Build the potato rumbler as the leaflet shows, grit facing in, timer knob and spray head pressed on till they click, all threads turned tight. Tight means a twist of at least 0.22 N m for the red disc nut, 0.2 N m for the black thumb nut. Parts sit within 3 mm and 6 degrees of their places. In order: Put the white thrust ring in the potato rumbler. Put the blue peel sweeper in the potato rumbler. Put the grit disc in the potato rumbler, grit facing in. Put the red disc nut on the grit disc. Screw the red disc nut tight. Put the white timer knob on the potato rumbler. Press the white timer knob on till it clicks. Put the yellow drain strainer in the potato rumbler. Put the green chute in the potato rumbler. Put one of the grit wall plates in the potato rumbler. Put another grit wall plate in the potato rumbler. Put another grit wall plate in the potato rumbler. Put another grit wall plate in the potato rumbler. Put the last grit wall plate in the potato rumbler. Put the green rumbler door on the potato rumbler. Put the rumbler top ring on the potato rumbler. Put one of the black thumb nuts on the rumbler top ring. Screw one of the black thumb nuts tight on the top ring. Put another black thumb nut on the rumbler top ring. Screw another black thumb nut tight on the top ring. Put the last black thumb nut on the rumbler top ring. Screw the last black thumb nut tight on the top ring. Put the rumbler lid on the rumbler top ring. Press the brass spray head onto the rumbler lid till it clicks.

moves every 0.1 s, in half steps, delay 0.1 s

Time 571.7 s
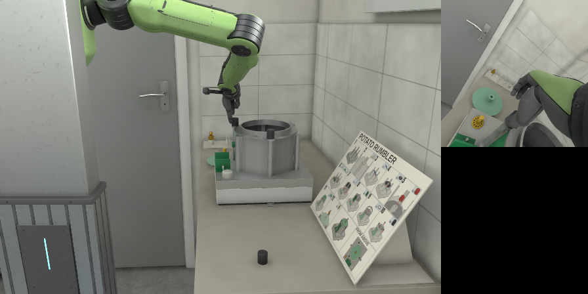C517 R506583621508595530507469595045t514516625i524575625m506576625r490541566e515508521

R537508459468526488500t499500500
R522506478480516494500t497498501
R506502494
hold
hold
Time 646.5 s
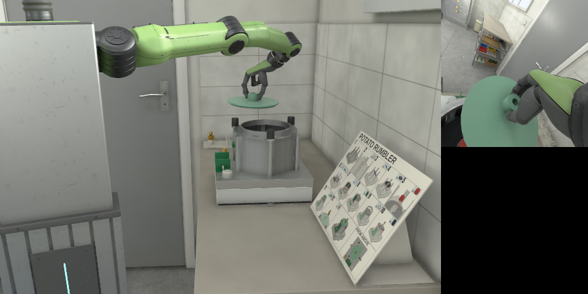C517 R529564616490599506414488550030t515523624i524569625m507568626r490543556e505509557

hold
hold
R502498494
hold
hold
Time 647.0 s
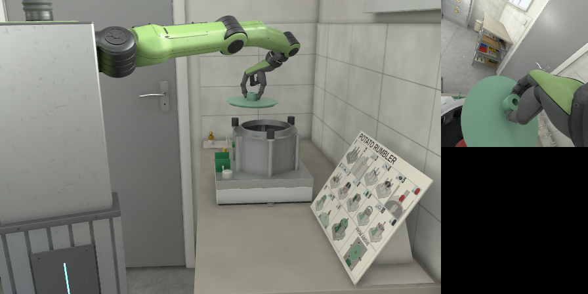C517 R528564617490599506414489550030t515523624i524569625m507568626r490543556e505509557

hold
hold
hold
R510512486
R520528474
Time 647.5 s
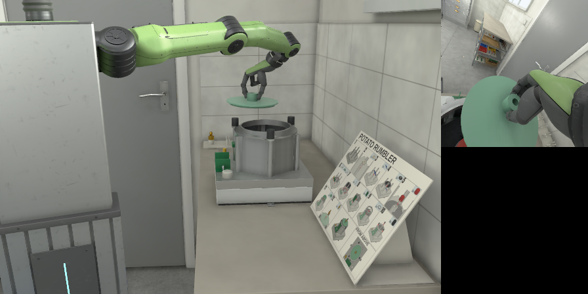C517 R528564617490599506414489550030t515523624i524569625m507568626r490543556e505509557

R529544460498502498500
R533550452
R529544456498502498500t504528491
R522530466
R514520474500502500500
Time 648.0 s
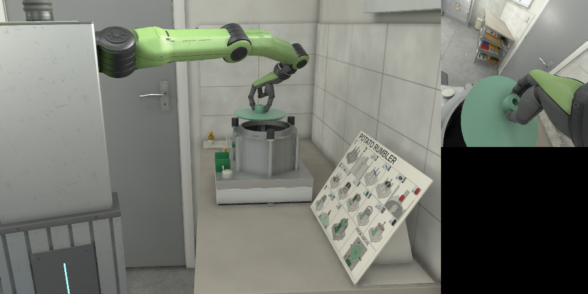C517 R536576607492600505415490551030t515523624i524569625m507568626r490543556e508515552

R512516478500502500500
R510514482
R506508488498500498500
R502504494
hold
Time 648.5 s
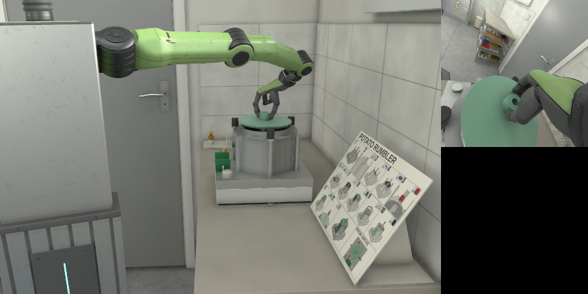C517 R539580602492600504415491552030t515523624i524569625m507568626r490543556e509517550

hold
hold
R502496502502498498500
R502496504504496496500
hold
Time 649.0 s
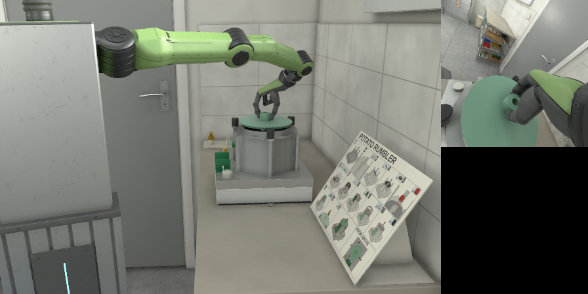C517 R539579603493600505414492551030t515523624i524569625m507568626r490543556e509517550

R500498500
hold
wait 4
R500498498
hold
hold
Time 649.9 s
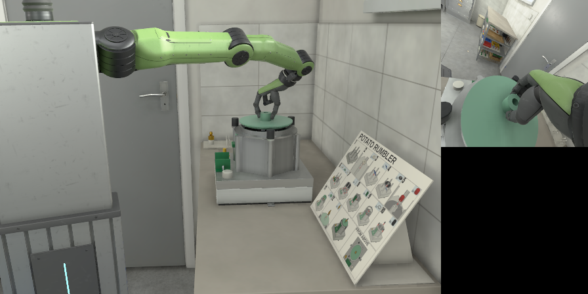C517 R539579603494600506414492550030t515523624i524569625m507568626r490543556e509517550

hold
R498502500
R498512500e500512502
R500520500e500524502
R500520500e500524502
hold
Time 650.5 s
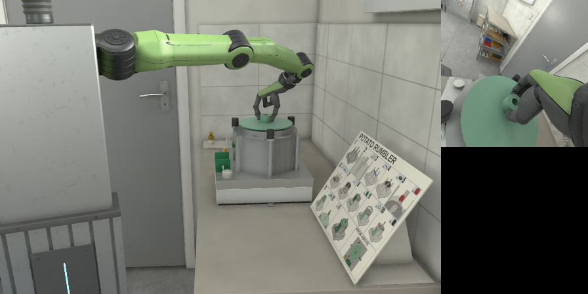C517 R539583602494600506414492550030t515523624i524569625m507568626r490543556e509521550

hold
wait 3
Rt502525492i498486496m499489495
Rt501512497i499494498m500495498
Rt500499500i500501500m500501500
Rt500498500i500502500m500502500
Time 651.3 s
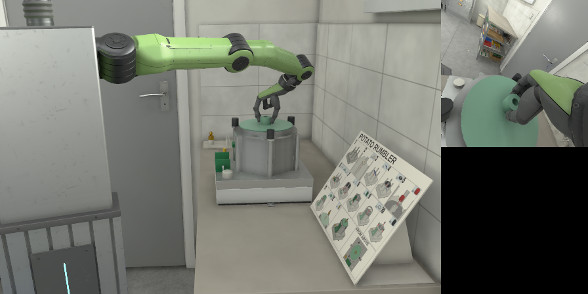C517 R539583603494600506414492550031t515523624i524569625m506568625r490543556e509521550

Rt500497500i500503500m500503500
Rt500497500i500504500m500504500
Rt500492500i500509500m500510500r500499503
Rt500494500i500507500r500499505
Rr500499505
Rr500499506
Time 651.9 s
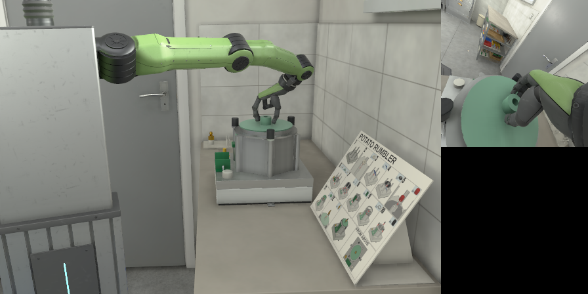C517 R539583603494600506414492550050t515514624i524579625m506579626r490542559e509521550

Rr500499505
R500492500500496500500r500499504
R500480500500494500500
R500462500500492500500
R498450500500490500500
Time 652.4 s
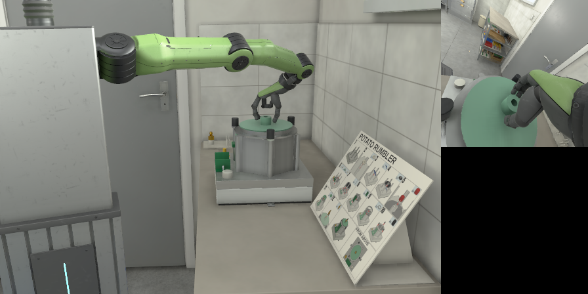C517 R539580603494600506413492548051t515514624i524579625m506580625r490540565e509520551

R498450500500492500500
R498460500500494500500
R500476500
hold
hold
